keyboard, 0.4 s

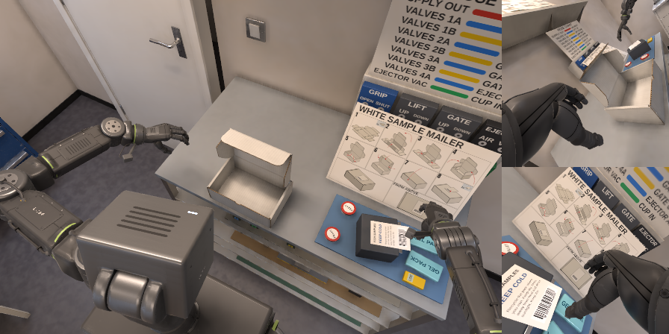R 438 850 350, 3 99 12, 36 -12 92, 71, tips 13 -3 105, 18 81 105, 3 81 106, -10 81 102, -23 79 90. L -280 813 617, 41 90 11, -88 43 -23, 58, tips 13 -4 105, 18 -75 105, 3 -75 105, -11 -75 102, -23 -76 91. Base. Camera 1838, -4 84 55, 100 5 0

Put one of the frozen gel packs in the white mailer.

R> d50 f55 k4 e3 j1 L> x1
